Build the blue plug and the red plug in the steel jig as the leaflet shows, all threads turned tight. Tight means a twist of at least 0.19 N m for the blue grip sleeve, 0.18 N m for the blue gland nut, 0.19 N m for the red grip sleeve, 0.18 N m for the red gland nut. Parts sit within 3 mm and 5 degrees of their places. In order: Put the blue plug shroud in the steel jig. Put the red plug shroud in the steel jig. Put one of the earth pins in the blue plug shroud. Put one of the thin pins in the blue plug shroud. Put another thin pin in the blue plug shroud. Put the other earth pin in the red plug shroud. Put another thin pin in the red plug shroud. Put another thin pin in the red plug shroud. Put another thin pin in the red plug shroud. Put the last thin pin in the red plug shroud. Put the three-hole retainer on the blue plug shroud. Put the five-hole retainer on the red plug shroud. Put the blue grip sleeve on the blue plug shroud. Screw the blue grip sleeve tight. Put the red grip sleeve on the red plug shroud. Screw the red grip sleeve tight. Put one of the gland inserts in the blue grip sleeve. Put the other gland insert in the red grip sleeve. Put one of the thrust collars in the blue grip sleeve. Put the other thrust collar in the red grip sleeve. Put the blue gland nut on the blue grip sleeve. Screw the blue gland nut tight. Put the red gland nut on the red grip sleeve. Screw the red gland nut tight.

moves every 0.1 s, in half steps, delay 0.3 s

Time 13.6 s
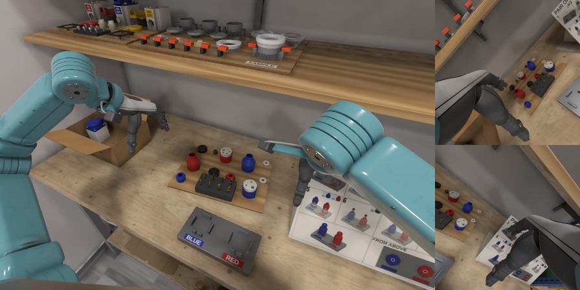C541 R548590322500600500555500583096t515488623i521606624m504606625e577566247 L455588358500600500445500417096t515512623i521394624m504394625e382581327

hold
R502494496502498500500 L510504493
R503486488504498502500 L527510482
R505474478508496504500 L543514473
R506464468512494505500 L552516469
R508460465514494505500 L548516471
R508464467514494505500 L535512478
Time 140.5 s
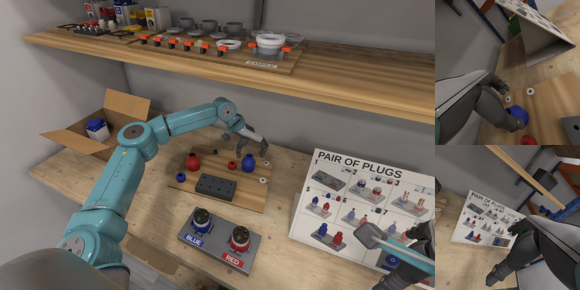C541 R567583279501599514580490560096t515488623i521606624m504606625e574584207 L532639398500600500402500483071t515496624i521410625m504410625e446597364

hold
hold
hold
hold
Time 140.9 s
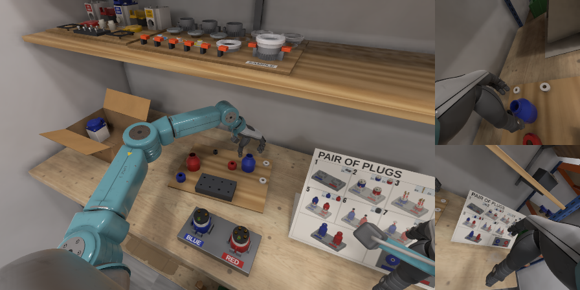C541 R567583279501599514580490560096t515488623i521606624m504606625e574584208 L533643404500600500406500465071t515496624i521410625m504410625e447597363

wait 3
L500508500
L498518501
L498530501
L500540500
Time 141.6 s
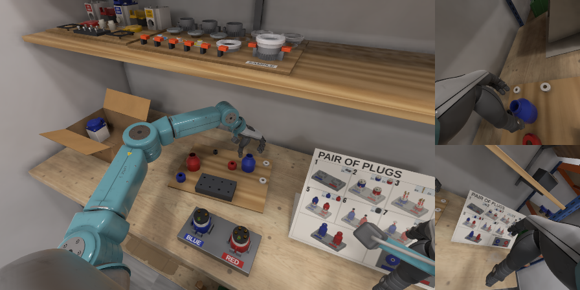C541 R567583279501599514580490560096t515488623i521606624m504606625e574584208 L533644404500600500406500465071t515496624i521410625m504410625e447597363

L500548500
L500548500t500498500i500503500m500503500
L500538500t500495500i500505500m500505500
L500524500i500505500m500505500
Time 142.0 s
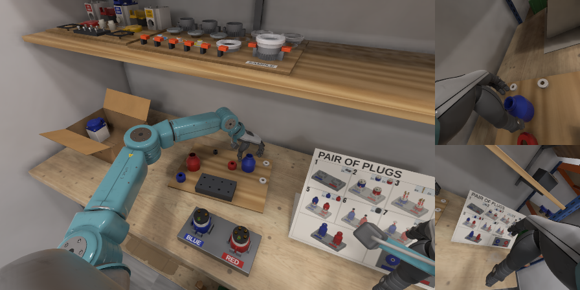C541 R567583279501599514580490560096t515488623i521606624m504606625e574584208 L533652404500600500406500465071t515496624i521410625m504410625e446601364

Lt500496500i500505500m500505500
Lt500496500i500505500m500505500
L500500500t500496500i500505500m500505500
Lt500496500i500505500m500505500
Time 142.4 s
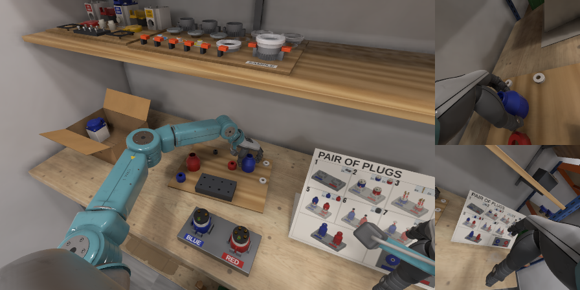C541 R567583279501599514580490560096t515488623i521606624m504606625e574584208 L533657404500600500406500465061t515492624i521416625m504415625e446603364

Lt500496500i500501500m500505500
Lt500501500m499500500
Lt500493500i500505500m500501500
Lt501485498i500510499m500504499
Lt501479497i500513498m500506498
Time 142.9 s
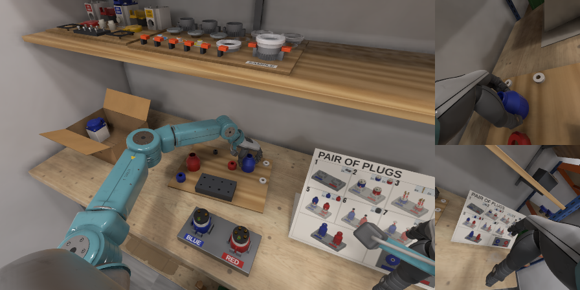C541 R567583279501599514580490560096t515488623i521606624m504606625e574584208 L533657404500600500406500465054t515490625i521420625m504420625e447603364

hold
Lt501479497i499515498m500508499
L500490500
L499470498500504500500
L491450487500510500500
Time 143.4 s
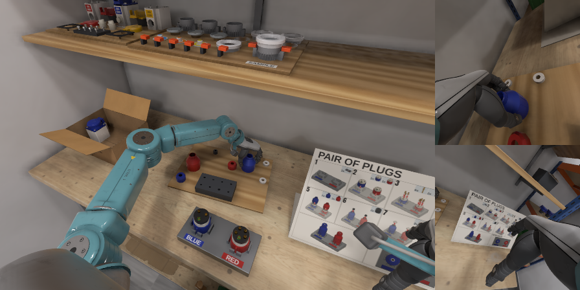C541 R567583279501599514580490560096t515488623i521606624m504606625e574584208 L533657404500600500406500465051t515487624i521421625m504421625e447603364

L479436468500516500500e466472499
L466436445500520500500
L455444428500524500500
L447456417498528501500
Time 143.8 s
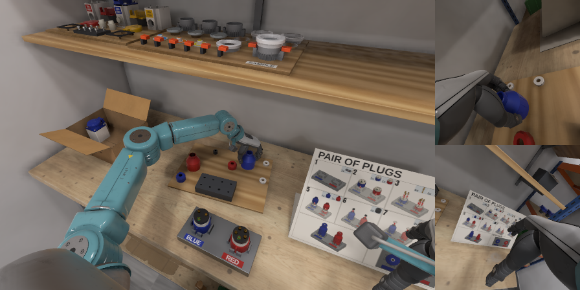C541 R567583279501599514580490560096t515488623i521606624m504606625e574584208 L531648401500600500404500471051t515487624i521422625m504422625e443600364

L443466412498532501500
L442474411498532501500
L442480411498532501500
L443482408498534501500
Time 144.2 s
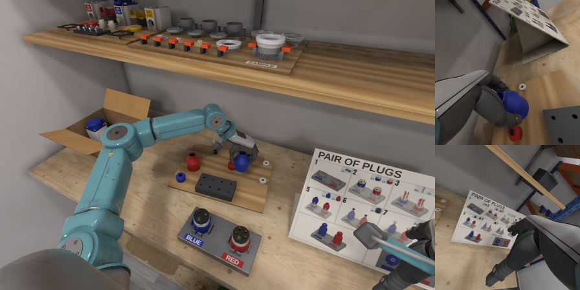C541 R567583279501599514580490560096t515488623i521606624m504606625e574584208 L520638385500600501400500491051t515487624i521422625m504422625e428598363

L443482408498534501500
L443482408498532501500
L441484409498532501500
L441484409498532501500
